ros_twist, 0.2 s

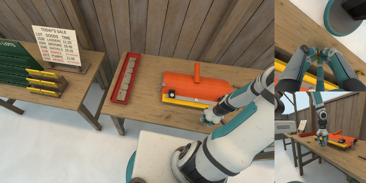R 359 -181 49, 0 0 -100, 29 96 0, 9, tips 0 -19 147, 11 -3 146, 5 6 145, -6 8 147, -17 -4 147. Base. Camera 9 199 833, 52 10 -85, 20 -98 0

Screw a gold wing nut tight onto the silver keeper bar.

twist: {linear: {x: 0.135, y: 0.064, z: 0.131}, angular: {x: -0.02, y: -0.01, z: 0.62}}
gripper: {position: 0.000}
thumb: {thumb_x: 0.000, thumb_y: 0.000, thumb_z: 0.000}
index: {index_x: 0.003, index_y: -0.005, index_z: 0.001}
middle: {middle_x: 0.000, middle_y: 0.000, middle_z: 0.000}
ring: {ring_x: 0.000, ring_y: 0.000, ring_z: 0.000}
little: {little_x: -0.001, little_y: -0.007, little_z: 0.000}
cmd_vel: {linear: {x: 0.000, y: 0.000}, angular: {z: 0.00}}
